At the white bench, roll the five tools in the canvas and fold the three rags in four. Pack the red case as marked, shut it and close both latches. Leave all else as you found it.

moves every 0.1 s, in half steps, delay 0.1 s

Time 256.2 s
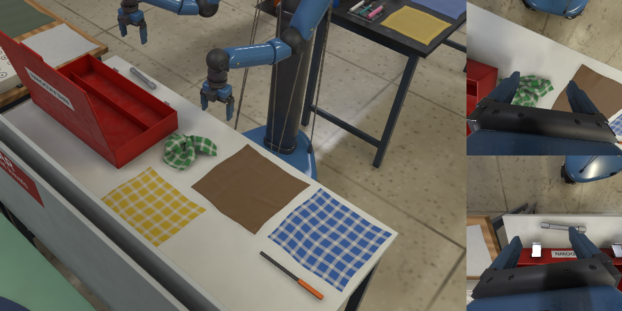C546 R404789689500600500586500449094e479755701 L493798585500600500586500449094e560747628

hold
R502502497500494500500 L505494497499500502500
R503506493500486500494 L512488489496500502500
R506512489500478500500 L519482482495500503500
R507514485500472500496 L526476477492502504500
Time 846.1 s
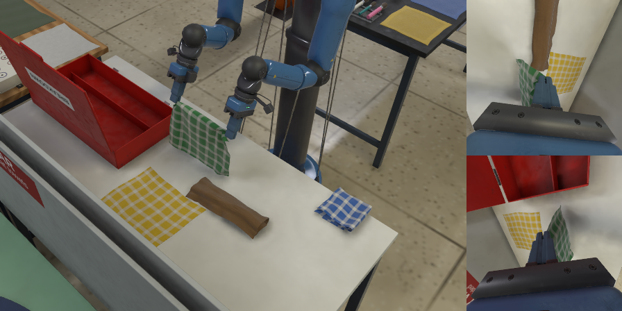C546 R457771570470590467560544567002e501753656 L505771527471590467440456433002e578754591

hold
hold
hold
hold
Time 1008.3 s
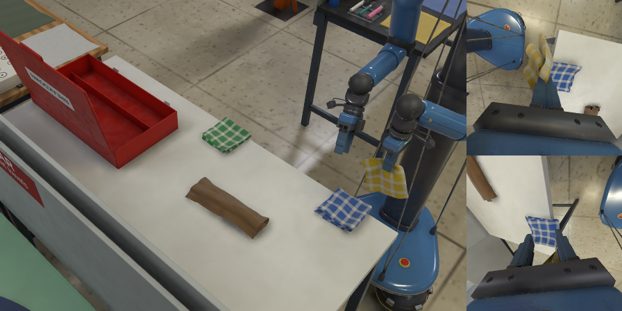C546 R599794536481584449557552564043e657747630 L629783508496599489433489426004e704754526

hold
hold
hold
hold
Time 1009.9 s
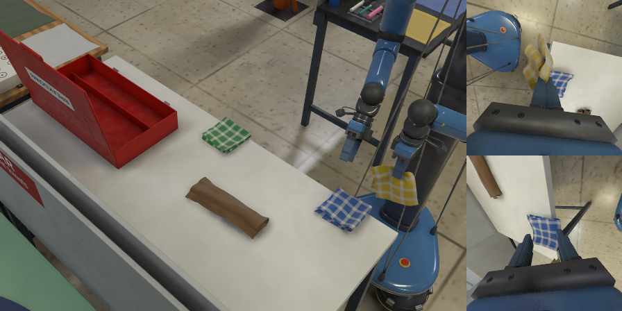C546 R604801532466575443551565556047e650745639 L636783499494599485436485424004e710755526

R527540478487506520500 L532496454493494505500
R525544479486506517500 L532494457493492505500
R525546479486506517500 L531494458495490503500
R525544479488504516503 L530494460496492505500
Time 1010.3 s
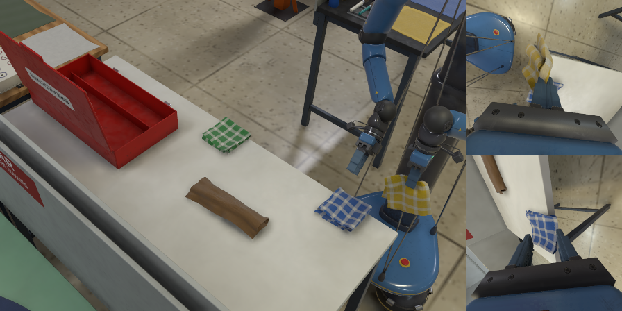C546 R610811527453562438542578546047e634746640 L643782489491598481441479422004e716755528

R523544480486504514500 L530494460496492505500
R522544479485506516500 L531494458496492505500
R511542470486506517500 L532494457494492508500
R499538463488506516500 L534492458493492509500
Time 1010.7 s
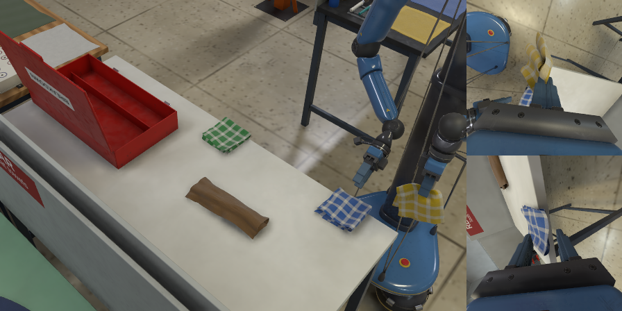C546 R615821522444548433532588536050e626750628 L650780479488597478447475419004e719755530

R486524460493504509500 L524494473495494506500
R476510463498502503500 L510496488498496503500
R474504472 L502498497
R478500480500500500500
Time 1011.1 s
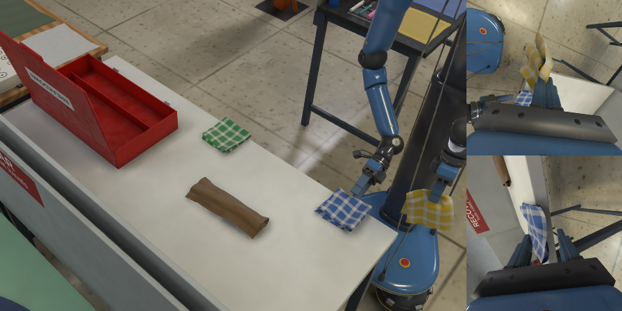C546 R611826513439541432527591531050e631754616 L654779474485595474452470418004e722755533

R487498487
hold
hold
R502500501
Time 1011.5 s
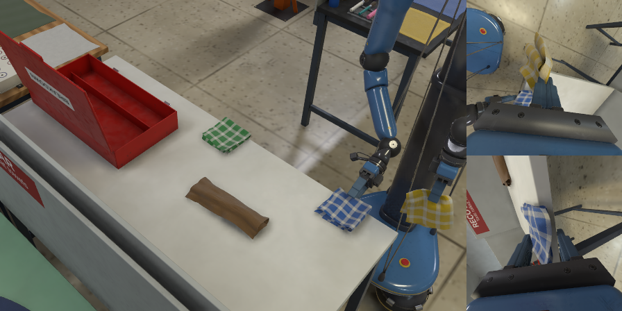C546 R609826511439541432527591531050e632754614 L654779474485596474452470418004e722755533

hold
hold
hold
hold
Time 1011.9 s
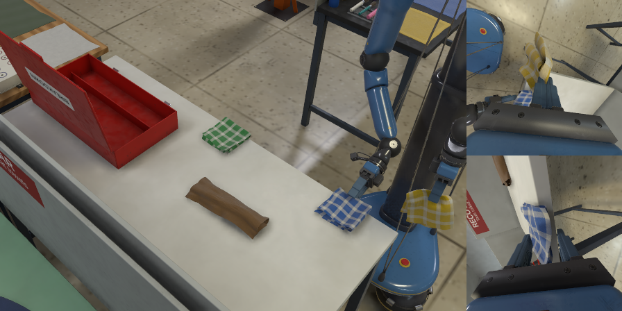C546 R609826511439541432527591531050e632754614 L654779474485596474452470418004e722755533

hold
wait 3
R495498496
R492498491498500499494
R493498489
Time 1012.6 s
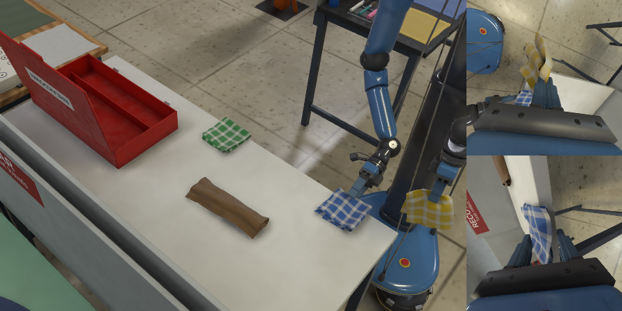C546 R608825510439541432528591531050e633754614 L654779474485596474452470418004e722755533

R493496492499500502461
R498496499
R505498504500500500500
R506498505
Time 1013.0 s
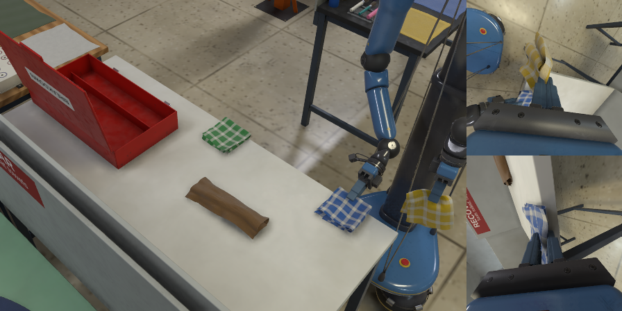C546 R608825509439540432527591530012e633754613 L654779474485596474452470418004e722755533

hold
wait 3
R500500500500500500494
R500500500500500500494
R500500500500500500494
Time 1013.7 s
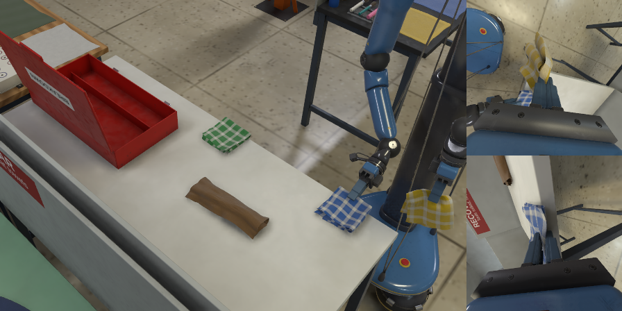C546 R608825510439541432527591530011e633754614 L654779474485596474452470418004e722755533

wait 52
R500498500500500500505
hold
R499500502500500500495
hold
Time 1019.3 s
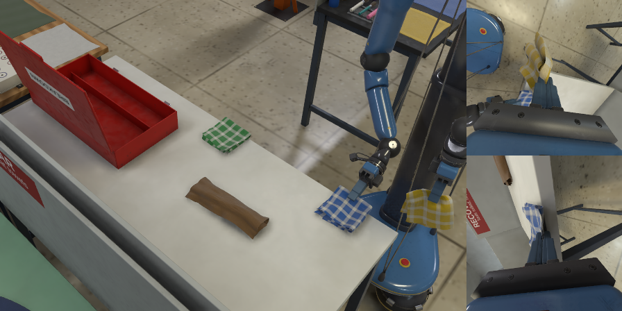C546 R608825510439541432527591530003e633754614 L654779474485596474452470418004e722755533

R500500500
hold
hold
hold
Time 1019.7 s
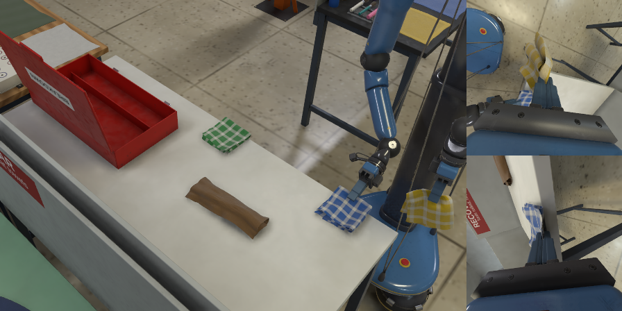C546 R608825510439541432527591530003e633754614 L654779474485596474452470418004e722755533

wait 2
R502484501504500498500 L500496497500498500500
R502466501507500495500 L498494496500496500500
R495454496509500492500 L498492496500492503500
R491446493512500489500 L497490495502488504500
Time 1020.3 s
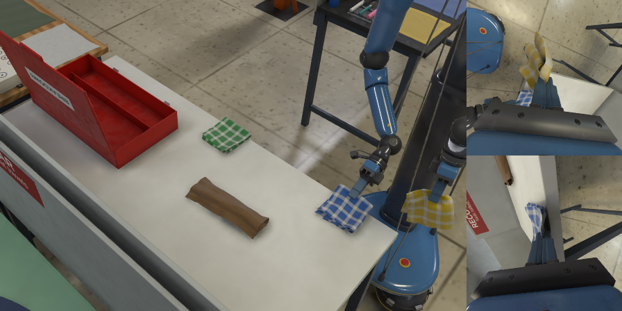C546 R608821510440544433529590533003e632753616 L654779474486596474453471417004e721755532

R488442490513500487500 L495490493502486504500
R488442490514500488500 L495490493502486504500
R485442496512504489500 L495490493502486504500
R482442501510510488500 L495488493502484504500
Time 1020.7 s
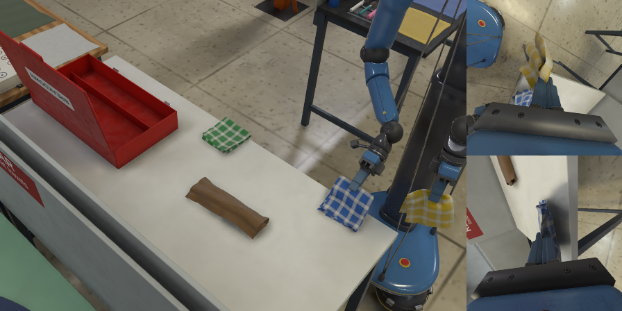C546 R606809508444555438537583541003e634753621 L653777473485595474462470412004e719755531

R479444507510514488500 L492488494503482505500
R478444511510516488500 L492486494503482505500
R477444513508518486500 L493486492503482505500
R477444513508518486500 L493488492503482505500
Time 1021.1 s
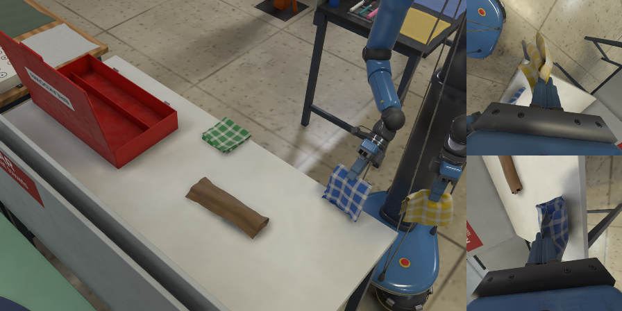C546 R601796510445565448549576543003e636753620 L651774471485596474475471408003e716755529

R478448515507520488500 L493490492503482505500
R475454518503524490500 L493490492502482507500
R471462523502528491500 L495490493502484507500
R469466526499530494500 L495492496502486507500
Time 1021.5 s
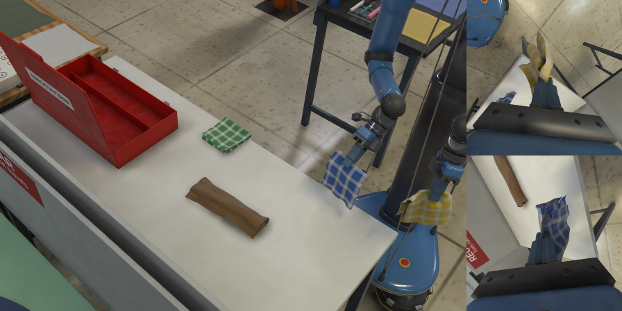C546 R596785513445573459563568537003e637754616 L650772469484595475489473404003e714755527

R468468528497532495500 L495492496503486505500
R469468529498532493500 L497492495503486505500
R469468529498532493500 L497492495502484507500
R469470526497532495500 L497492495502484507500
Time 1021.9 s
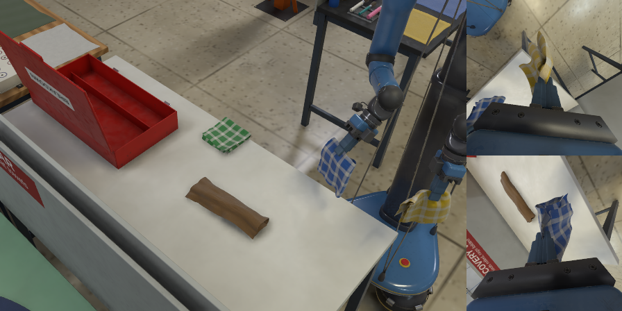C546 R589777519441576472573565520003e637754612 L649770468483595475501475403003e712755526

R470472525498530496500 L494494495503486505500
R474472523499526494500 L495494496503488505500
R479478519499522494500 L498494496502490504500
R485484516500518497500 L497496498502494504500
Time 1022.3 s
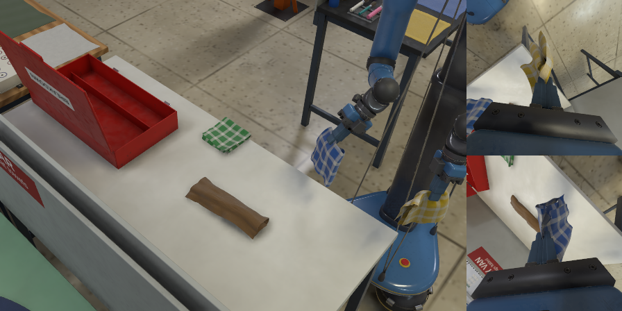C546 R583771525439578484579562502003e637755606 L648769467481595475513477403003e711755525

R493490509 L498498499500496503500
hold
hold
R500500500
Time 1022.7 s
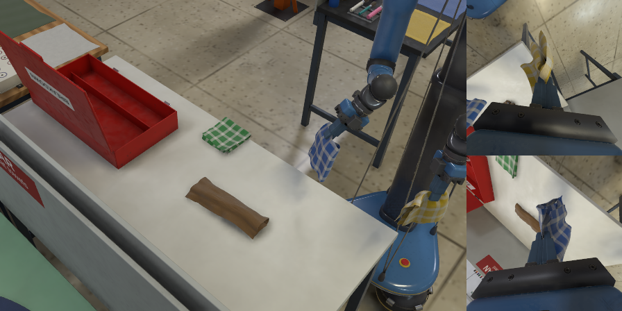C546 R581769527439579489579561496003e636755604 L647768467480595475516478404003e711755525

hold
hold
hold
hold
